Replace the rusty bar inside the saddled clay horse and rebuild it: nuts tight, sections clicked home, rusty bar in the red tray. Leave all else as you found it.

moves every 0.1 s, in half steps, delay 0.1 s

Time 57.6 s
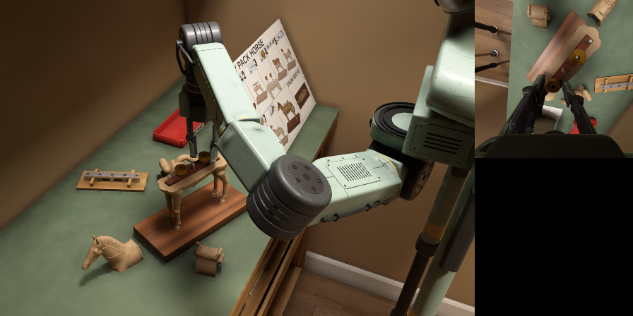C537 R481647458500600500403500526032e517609378

R500500500500620500500e498502501
R500500500500616500500e499502498
R500500500502620499500e500500500
R500500500502620499500e502500499
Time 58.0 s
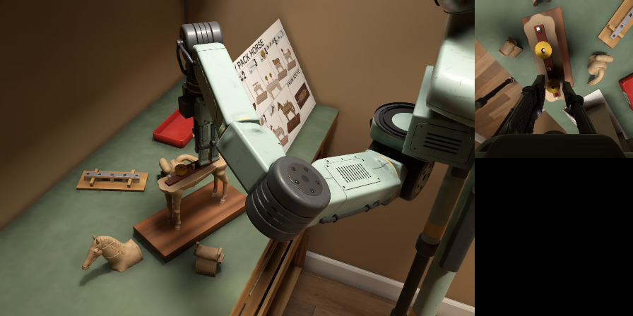C537 R481647458500600500460500592032e516609378

R500500500500618500500e502498499
R500500500500616500500e502496499
R500500500500618500500e497504499
R502500499500592500484
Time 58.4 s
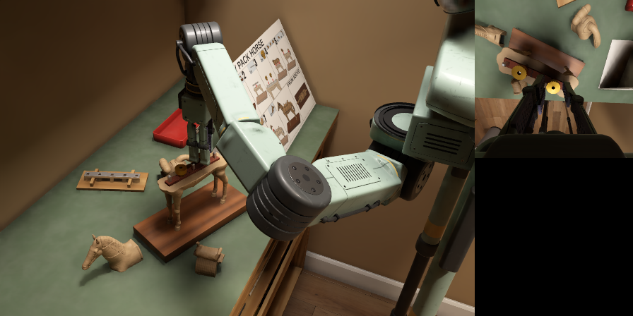C537 R481647458500600500546500589032e517609378

R501502502500544500500
hold
R500500500500500500500
hold
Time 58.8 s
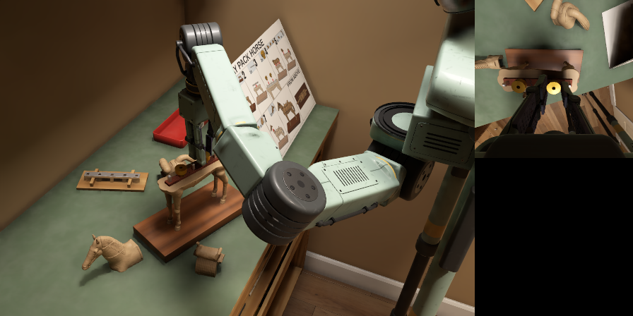C537 R481647458500600500571500570024e515612378

hold
hold
R502498499500500500490
hold
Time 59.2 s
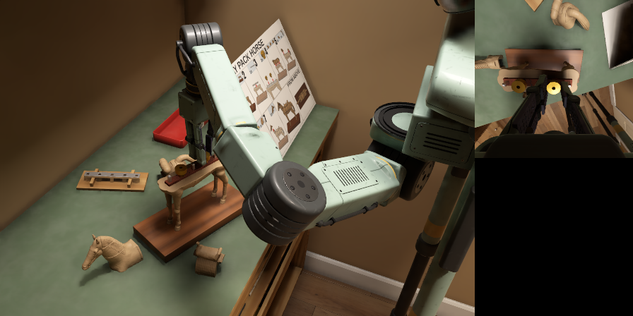C537 R481647458500600500571500570023e515612378

hold
hold
hold
R500498500500450500500
R500498500500400500500e526452499
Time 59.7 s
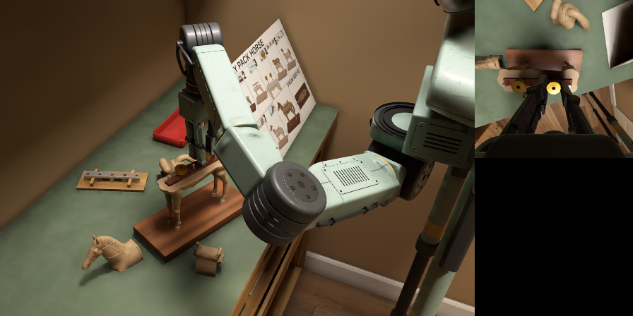C537 R481647458500600500568500574023e515612378

R500498500500384500500
R500498500500384500500
R501498502500380500500e514472502
R501498502500382500500e498500501
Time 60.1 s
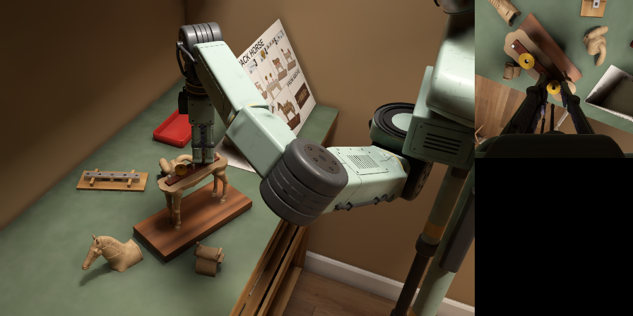C537 R481647458500600500486500599023e521601378

R501498502499382498500e494508501
R501498502500382500500e501498502
R501498502500384500500e500498500
R501498502500380500500e500498500
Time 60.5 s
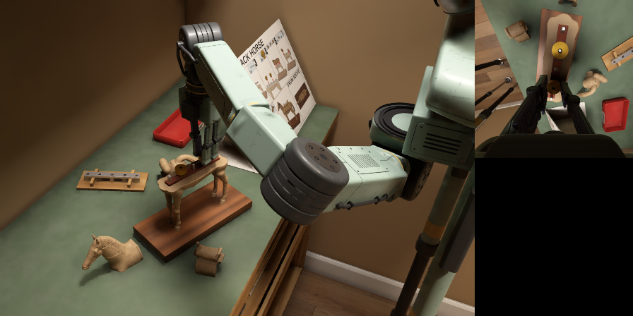C537 R481647457499600500414500551023e521601378

R501498502500382500500e500500500
R499498503502384499500e497508499
R499498503500384500500e502498499
R499498503500380500500e502496499
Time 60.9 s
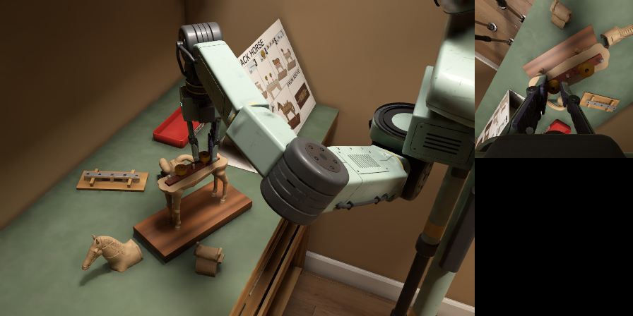C537 R481647457500600500406500465023e521601378

R499498503501382502500e499504498
R499498503501382502500e499504498
R499498503500380500500e500500500
R499498503500382500500e497504499
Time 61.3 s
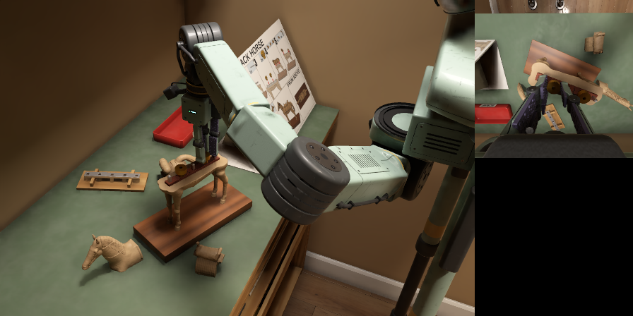C537 R482647457500600500469500405023e522601378

R498498501500384500500e503496501
R498498501498382501500e503494501
R498498501498382501500e496502502
R498498501498382501500e498500501
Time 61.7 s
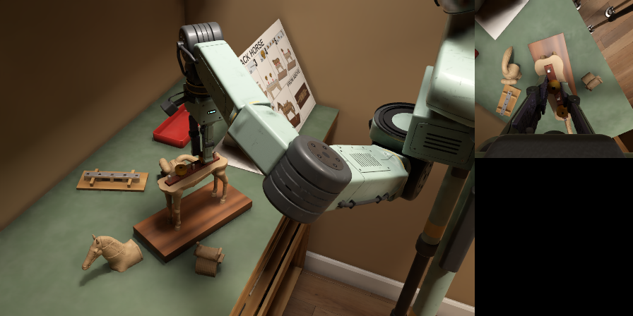C537 R482647458500600500555500416023e522600378

R498498501500380500500e501496502
R498498501500388500514e509480505
R500498500500432500509
hold
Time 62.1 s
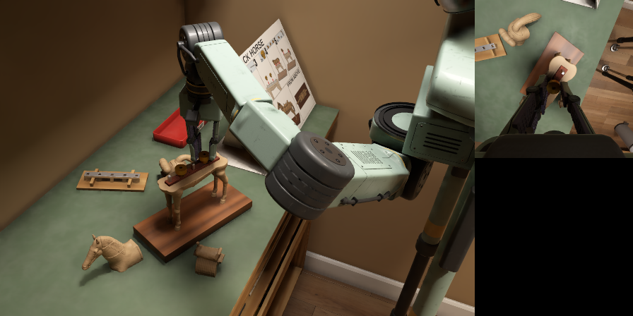C537 R482647458500600500599500484026e523598378

hold
R500500500500508500500
R500500500500550500500
R500500500500594500500
